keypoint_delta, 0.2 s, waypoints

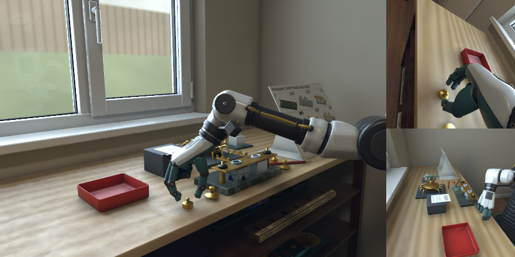R -17 280 688, 0 100 0, -99 0 -13, 31, tips 16 25 124, 24 72 125, 6 69 125, -10 40 65, -21 39 59. Base. Camera 317, 0 18 98, 100 2 0

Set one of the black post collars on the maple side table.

R499499500504500501495500499t500497501i500499501m500502501r500500501l500500501 B500500500
